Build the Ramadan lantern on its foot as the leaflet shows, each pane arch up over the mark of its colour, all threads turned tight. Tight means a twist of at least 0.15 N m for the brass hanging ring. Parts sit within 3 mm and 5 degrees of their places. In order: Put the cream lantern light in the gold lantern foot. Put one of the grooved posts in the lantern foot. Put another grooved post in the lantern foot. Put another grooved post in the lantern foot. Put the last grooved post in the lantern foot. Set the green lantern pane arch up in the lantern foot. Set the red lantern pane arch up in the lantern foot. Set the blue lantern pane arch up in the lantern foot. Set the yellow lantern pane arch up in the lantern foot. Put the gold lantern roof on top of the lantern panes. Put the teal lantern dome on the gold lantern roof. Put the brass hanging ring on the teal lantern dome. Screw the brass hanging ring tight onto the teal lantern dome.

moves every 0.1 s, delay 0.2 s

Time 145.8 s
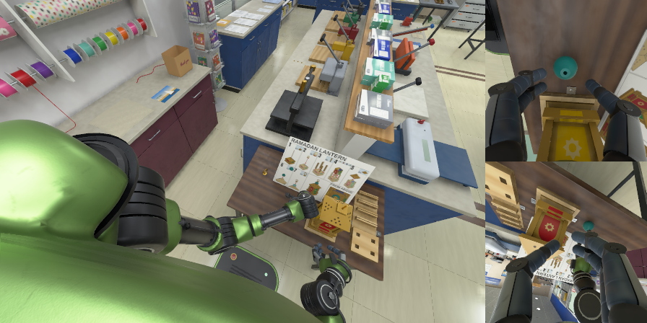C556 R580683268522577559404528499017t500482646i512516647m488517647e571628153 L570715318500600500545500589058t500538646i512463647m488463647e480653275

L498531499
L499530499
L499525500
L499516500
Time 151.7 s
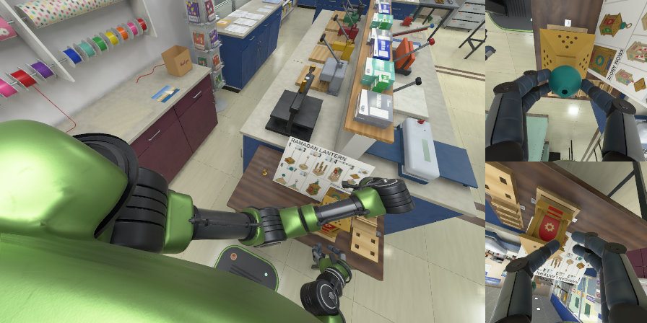C556 R580683268522577559404528499017t500482646i512516647m488517647e571628153 L607660306503600498544500590040t500528645i512471646m488472646e517633277

hold
hold
L499507500
L499514500
L499521500
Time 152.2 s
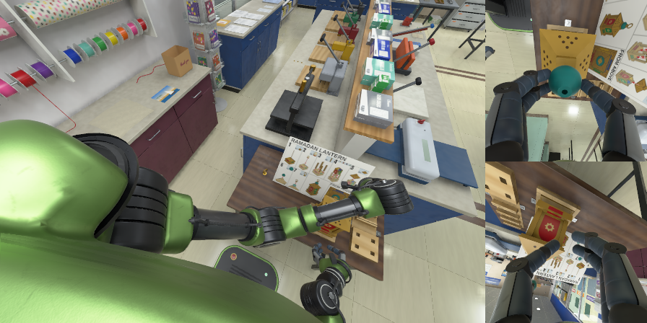C556 R580683268522577559404528499017t500482646i512516647m488517647e571628153 L607661306503600498544500590040t500528645i512471646m488472646e517633277

L499523500
L499520500
L499516500
hold
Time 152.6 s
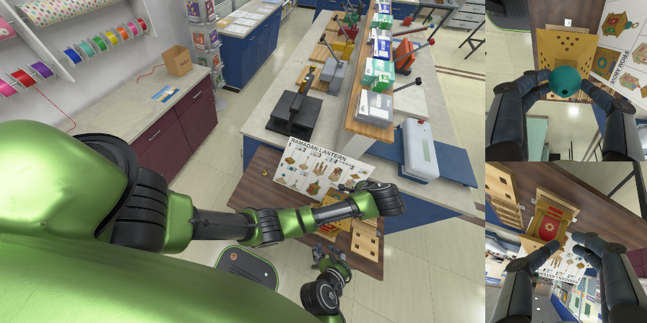C556 R580683268522577559404528499017t500482646i512516647m488517647e571628153 L607667306503600498544500590039t500528645i512471646m488472646e516634277

hold
hold
hold
Lt500490498i500510498m500509498
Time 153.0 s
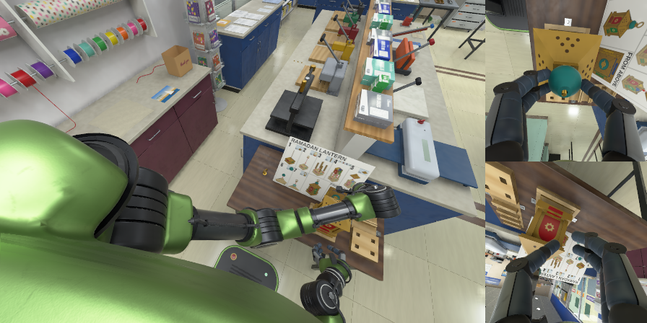C556 R580683268522577559404528499017t500482646i512516647m488517647e571628153 L607671306503600498544500590040t500529645i512470646m488472647e515635277

Lt500501500i500501500m500501500
Lt500501500i500499500m500499500
Lt500502500i500497500m500497500
Lt500503500i500497500m500496500
Lt500508500i500492500m500491500
L498500499t500511500i500490500m500490500
Li500493500
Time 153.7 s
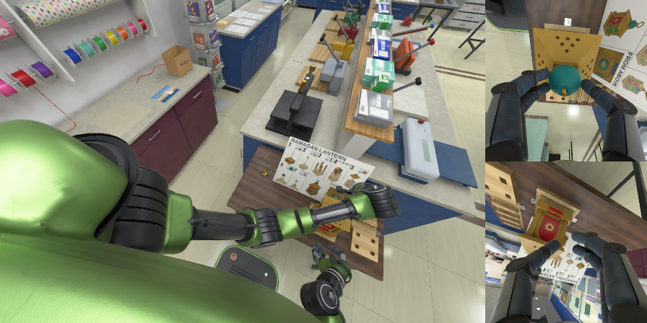C556 R580683268522577559404528499017t500482646i512516647m488517647e571628153 L607671306503600498544500590046t500531645i512467647m488469647e515635277

hold
hold
L499494500
L499485500
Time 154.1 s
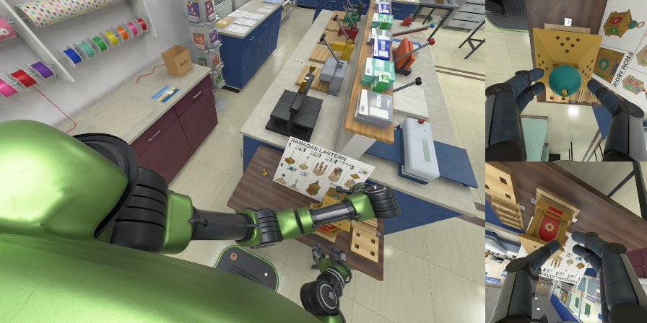C556 R580683268522577559404528499017t500482646i512516647m488517647e571628153 L607671306503600498544500590065t500541645i512459647m488460647e514635277

L499477500
L499473500
L498478499
L498486499
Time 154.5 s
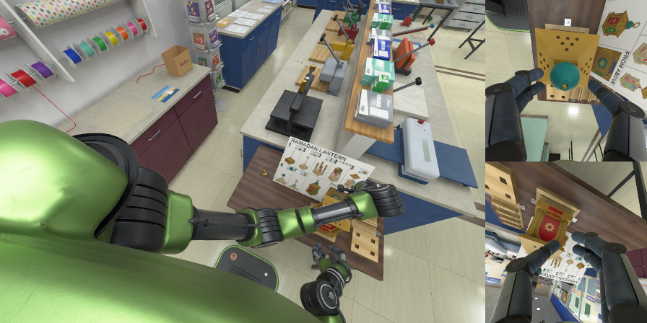C556 R580683268522577559404528499017t500482646i512516647m488517647e571628153 L607667306503600498544500590065t500542645i512459647m488459647e515634277

hold
hold
L499499500
L499499500
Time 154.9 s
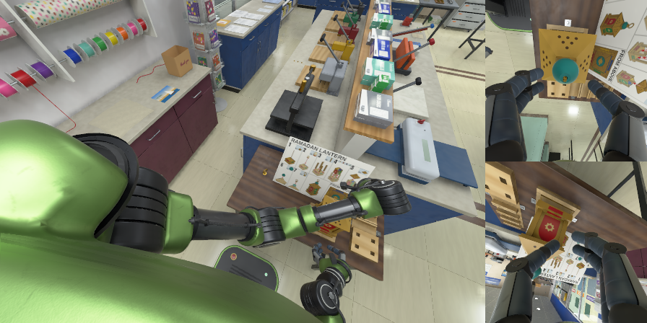C556 R580683268522577559404528499017t500482646i512516647m488517647e571628153 L607662306503600498544500590065t500542645i512459647m488459647e516633277

L499497500t500495501i500504500m500504500
L496490502500498500500t500488501i500512500m500512500
L492482507500496501500t500488500i500512500m500512500
L480482520500492501500t500489500i500512500m500512500
L468488533499490501500t500494498i500504499m500504499
L458502544499487501500t500497500i500503500m500503500
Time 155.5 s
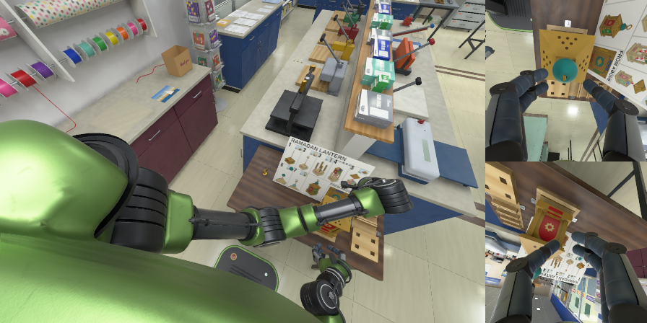C556 R580683268522577559404528499017t500482646i512516647m488517647e571628153 L606660306503600498543500591047t500532646i512468647m488468647e517633278

L453513548499486501500t500495499i500504499m500504499
L452523549499486501500t500488497i500510498m500510498
L453529548499486501500t500498500i500502500m500502500
L454533547498486501500t500504501i500499501m500498501
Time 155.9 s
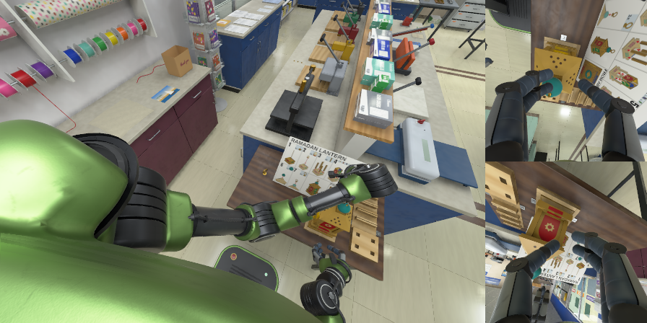C556 R580683268522577559404528499017t500482646i512516647m488517647e571628153 L595659319502600498531502595035t500526645i512474646m488474646e512636282

L454534547498486501500m500496501
L455536546499485501500t500504501
L455537546499485501500i500499500
L455539545499486501500
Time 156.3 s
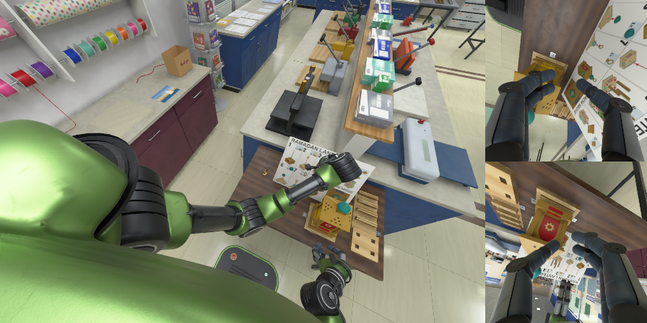C556 R580683268522577559404528499017t500482646i512516647m488517647e571628153 L579670336502600495513504599032t500525645i512476647m488475646e500643288

L455539545499486501500
L456540544499486500500
L457540544499486500500
L457541544499486500500
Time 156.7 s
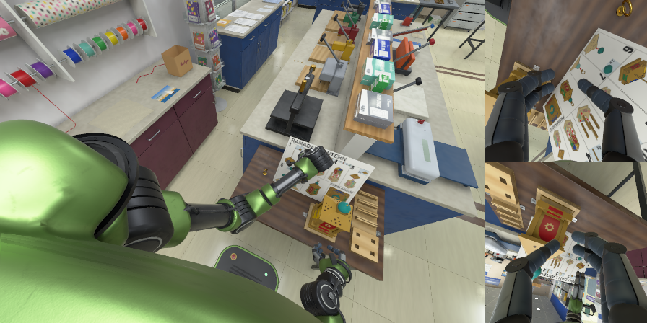C556 R580683268522577559404528499017t500482646i512516647m488517647e571627152 L565683351501600494497506600034t500526645i512475647m488475646e493645292

L457542544499486500500
L457542543499485500500
L458543542499485500500
L460542540499486500500
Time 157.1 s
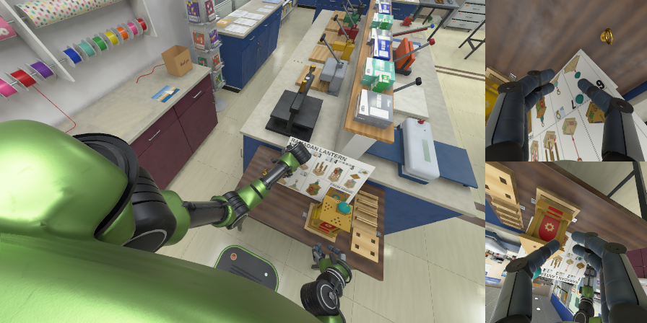C556 R580683268522577559404528499017t500482646i512516647m488517647e571627152 L553695364502600492483508598034t500526645i512475646m488475646e489646295

L464540537499487500500
L471533529499490500500
L479524521500493500500
L487514511500496500500
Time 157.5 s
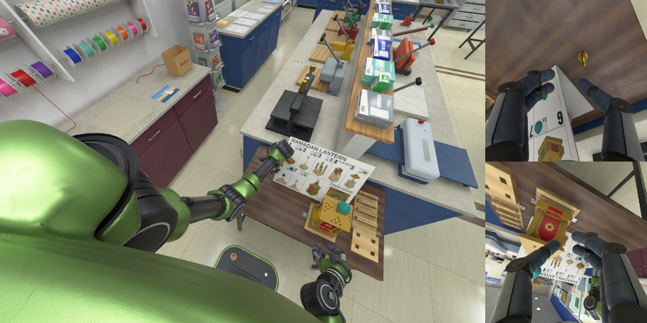C556 R580683268522577559404528499017t500482646i512516647m488517647e571627152 L541709377503600491468510594034t500526645i512475646m488475646e487644302

hold
hold
hold
hold
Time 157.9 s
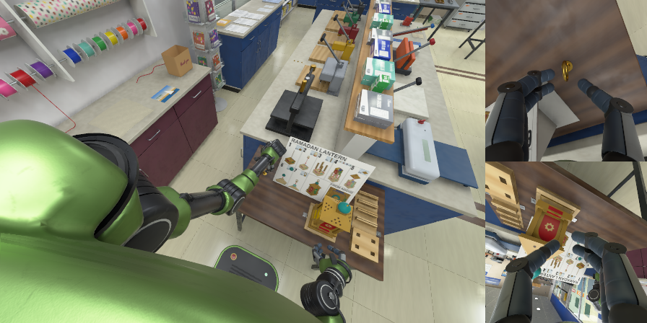C556 R580683268522577559404528499017t500482646i512516647m488517647e571627152 L535715382504599490462511592034t500526645i512475647m488475646e486643305

hold
hold
L500500500
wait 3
L499507497500498500500
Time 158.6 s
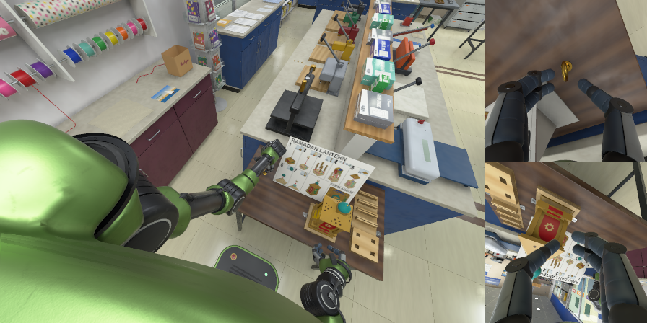C556 R580683268522577559404528499017t500482646i512516647m488517647e571627152 L536716382504599490462510592034t500526645i512475646m488475646e487643306

L499516496500497500500
L499527495500497500500
L499532496
L499531497500498500500
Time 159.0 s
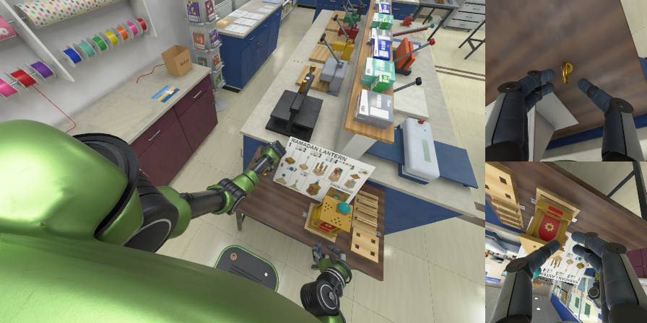C556 R580683268522577559404528499017t500482646i512516647m488517647e571627152 L536718382504599490460510591034t500526645i512475646m488475646e487642306

L499525499
L499515500
L499508499
hold
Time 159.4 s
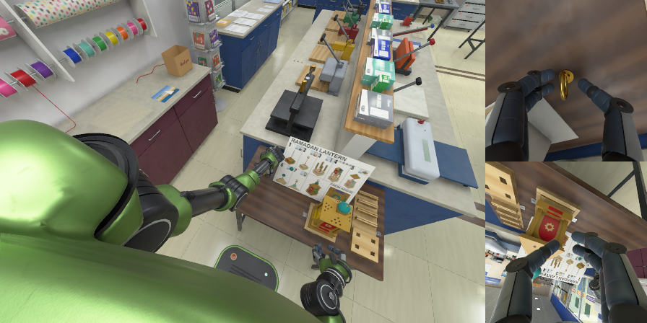C556 R580683268522577559404528499017t500482646i512516647m488517647e571627152 L536728381504599490458510590034t500526645i512475647m488475646e489640308

hold
hold
hold
Lt500496500i500505500m500505500
hold
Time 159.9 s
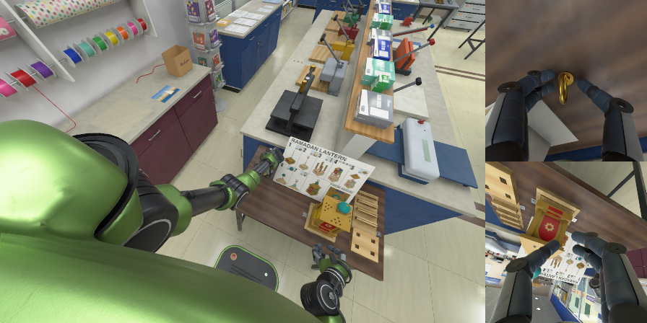C556 R580683268522577559404528499017t500482646i512516647m488517647e571627152 L536729381504599491458510590034t500526645i512475646m488475646e490640309

Lt500496500i500505500
Lt500496500i500505500m500505500
Lt500496500i500505500m500505500
L499500499t500496500i500505500
Lt500496500i500505500m500505500
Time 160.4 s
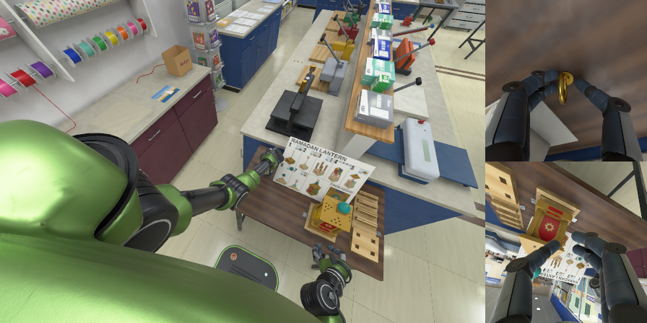C556 R580683268522577559404528499017t500482646i512516647m488517647e571627152 L536729381504599491458510590024t500522645i512481647m488480646e490640309

Lt500496500i500505500m500505500
Lt500496500i500505500m500505500
Lt500496500i500505500m500505500
Lt500496500i500505500m500505500
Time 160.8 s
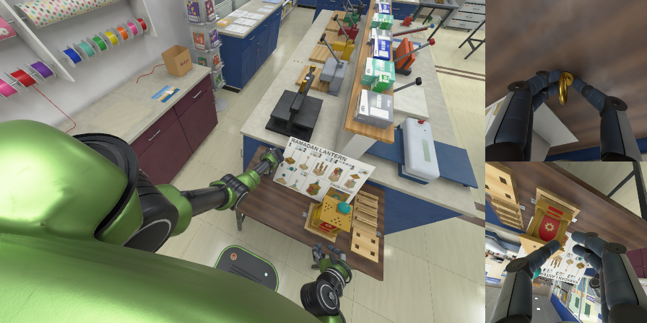C556 R580683268522577559404528499017t500482646i512516647m488517647e571627152 L536729381504599491458510590014t500517645i512487647m488486646e490640309

Lt500501500i500500499m500505500
Li500500499m500505500
Lt500497499i500505498m500502499
Lt500490497i500510497m500507497
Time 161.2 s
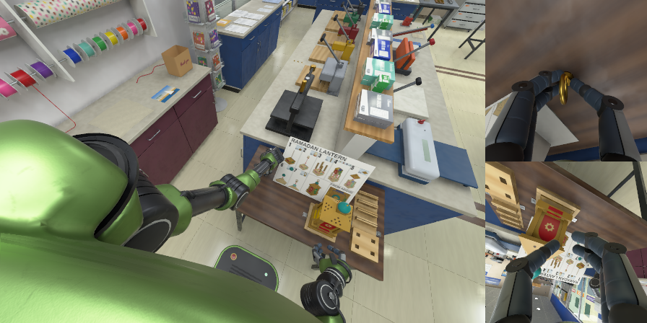C556 R580683268522577559404528499017t500482646i512516647m488517647e571627152 L536729381504599491458510590008t500515645i512489647m488491647e490640309

Lt500488496i500510497m500507496
L498495499t500488495i500512495m500509495
L498487497t500488495
L495475491
L490464481
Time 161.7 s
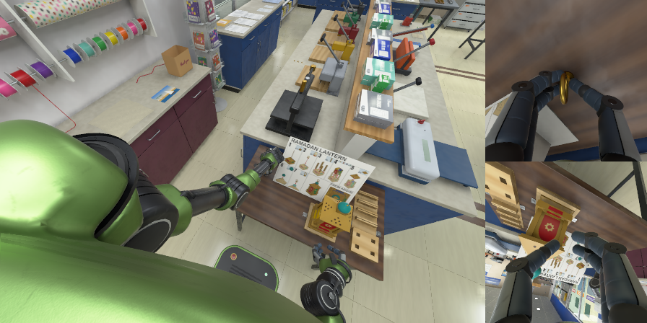C556 R580683268522577559404528499017t500482646i512516647m488517647e571627152 L535729381504599490458510590004t500512644i512489647m488492647e489640308

L485459470
L481459462t500487494i500514494m500511495
L482465463t500485493i500516493m500513494
L484474470t500484492i500517492m500514493
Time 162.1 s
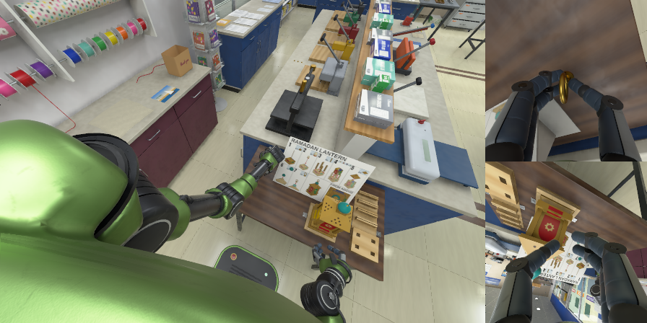C556 R580683268522577559404528499017t500482646i512516647m488517647e571627152 L533720377504600491458510590004t500512644i512489647m488492646e484646301

L489483480
hold
hold
L499499498
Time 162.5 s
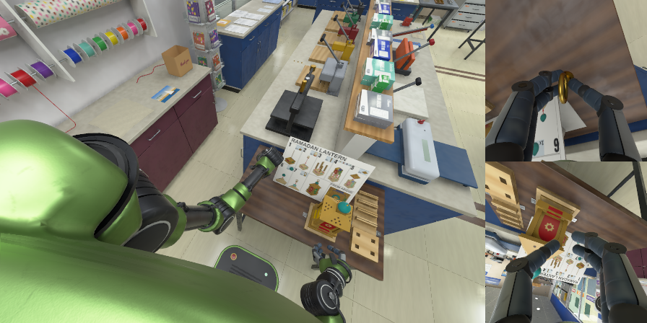C556 R580683268522577559404528499017t500482646i512516647m488517647e571628153 L529710367504600491458510590004t500512644i512489647m488492647e477651291

hold
hold
B496498500
B486493500
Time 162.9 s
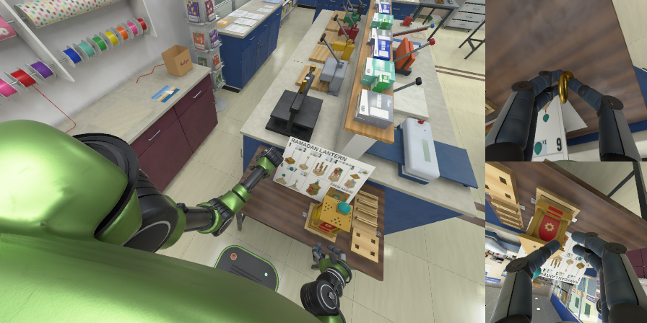C556 R580683268522577559404528499017t500482646i512516647m488517647e571628152 L528710365504599491458510590004t500512644i512489647m488492647e476652290

B472486499
B459480498
B451476498
B450475499
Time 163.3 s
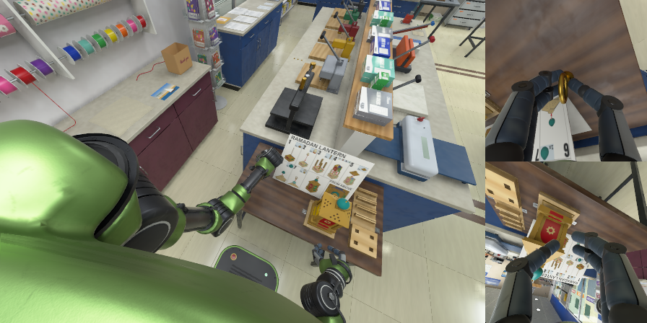C557 R580683266522578559404528499017t500482646i512516647m488517647e572627149 L528710363504599490458511590004t500512644i512489647m488492647e476652286

R499500498501500500500 B456478499
B467484499
B482491499
hold
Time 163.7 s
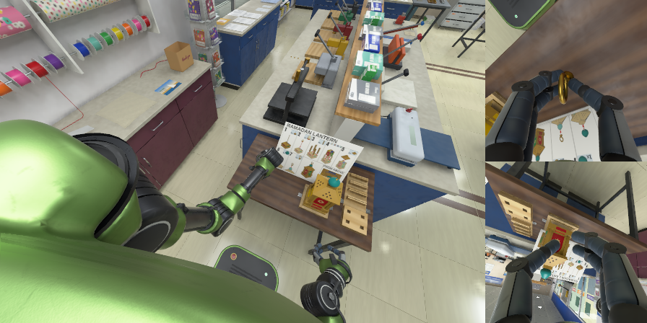C556 R580683269522577560404528500017t500482646i512516647m488517647e572627158 L528709367504600491458509590004t500512644i512489647m488492647e476652295

hold
hold
hold
hold
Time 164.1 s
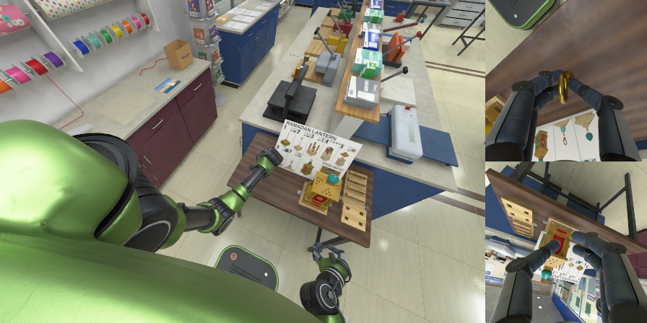C557 R580683267522577560404528499017t500482646i512516647m488517647e572627151 L528710365504599490458511590004t500512644i512489647m488492647e476652289

hold
hold
hold
hold
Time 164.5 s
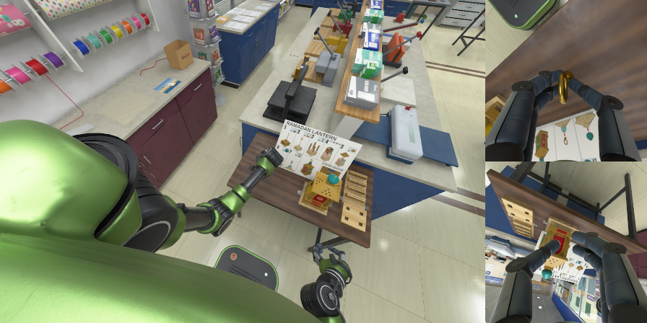C556 R580683268522577560404528499017t500482646i512516647m488517647e572627153 L528709366504599491458510590004t500512644i512489647m488492647e476652291

hold
hold
hold
R499499499 L500498499
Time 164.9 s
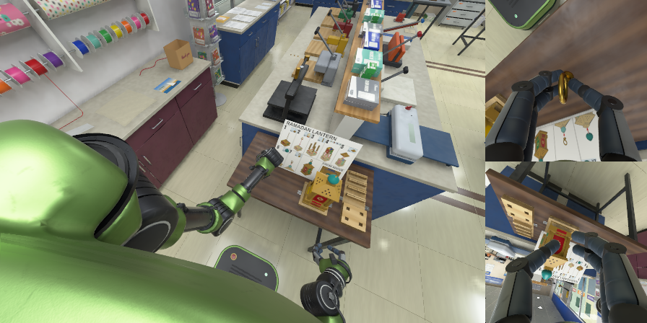C556 R580683268522577560404528499017t500482646i512516647m488517647e571627152 L528710365504599490458510590004t500512644i512489647m488492647e476652290

R501495505503501501500t500492500i500509500m500509500 L508495503500499500500
R503492512506503502500t500483500i500517500m500517500 L518489507500497500500
R505488524511505503500t500476500i500524500m500524500 L532479509500495500500
R508487533515507504500t500478500i500522500m500522500 L544470507500493500500
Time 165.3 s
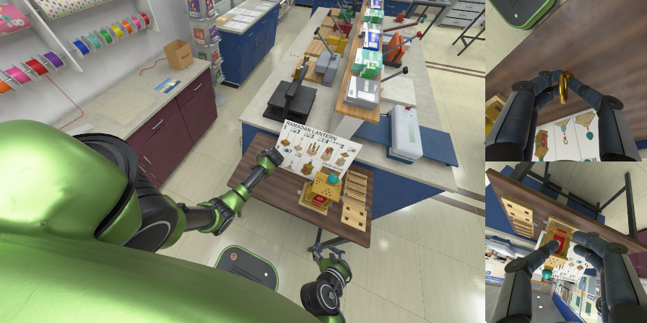C556 R581682269522576561404527501032t500475646i512524647m488524647e569628152 L530708367504599491457510590004t500512644i512489647m488492647e478651292

R510488542519508504500 L553462502500492500500
R512490545521509504500 L557458497500491500500
R512493548522509503500 L558455492500491500500
R513495548522509503500 L558454489500490499500
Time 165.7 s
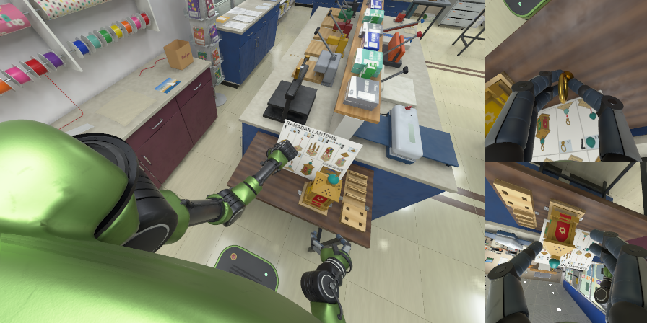C556 R584678280524567571403522512073t500454646i512544647m488544647e561633156 L543700368505599491451510586004t500512644i512489647m488492647e486647297

R512496549522509503500i500501500 L557453485500490499500
R513497549522509502500 L556454483500490499500
R512497549522509502500 L555454481500491500500
R512499549521509501500 L555455479500491500500
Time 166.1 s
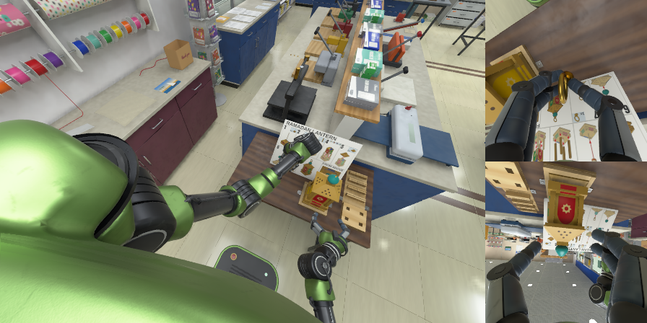C556 R588677296530549582405514526075t500453646i512545647m488545647e555642167 L562685365506599492441510580004t500512644i512489647m488492647e499638302

R512499547520509501500 L555455477500491500500
R512500544519508500500 L555457474499491500500
R510500535516507500500 L554458471499491500500
R507500525512505499500 L553461467500491499500
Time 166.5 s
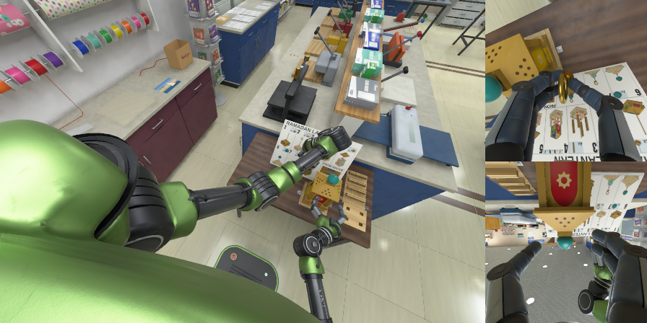C556 R593676313539527588408504539075t500453646i512546647m488545647e554651185 L583669357507600493433510573004t500512644i512489647m488492647e517623304

R503499514 L549467462500491499500
R500499506 L544475459500491499500
L532486462500493500500
L519495469500495500500
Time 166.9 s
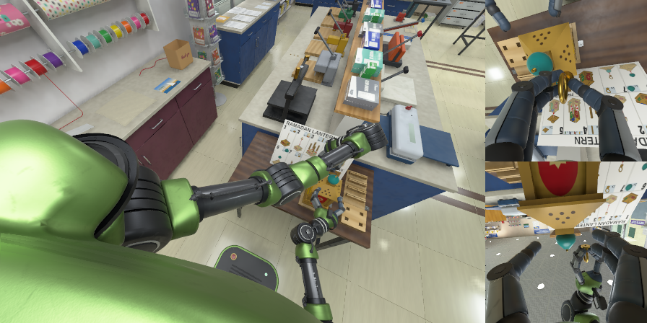C556 R595676320543517589410500544075t500453646i512546647m488545647e554654193 L599659346508599493425510566004t500512644i512489647m488492647e530608301

L508500481
hold
hold
hold
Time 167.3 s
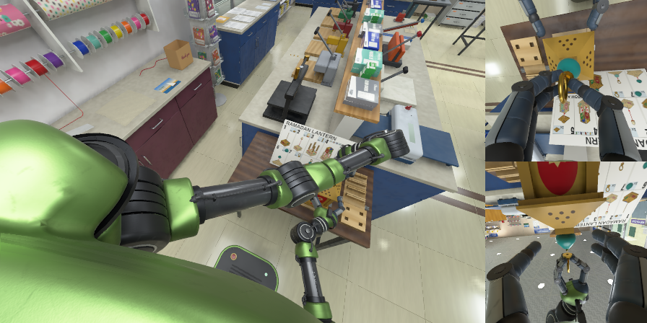C556 R595676320543517589410500544075t500453646i512546647m488545647e554654193 L605658338508599494423510562004t500512644i512489647m488492647e534603298

hold
L498499498
hold
hold
hold
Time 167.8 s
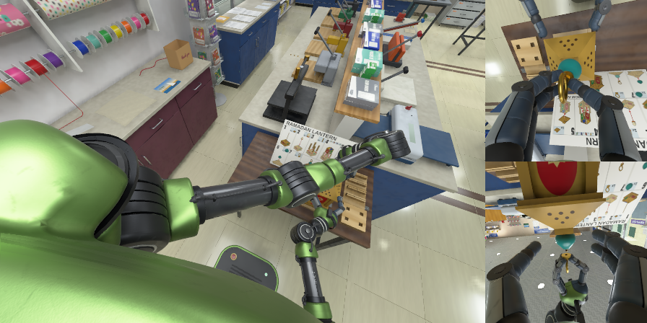C556 R595676320543517589410500544075t500453646i512546647m488545647e554654193 L605658338508599494423510562004t500512644i512489647m488492647e534603298

hold
hold
L497498500
R498500500
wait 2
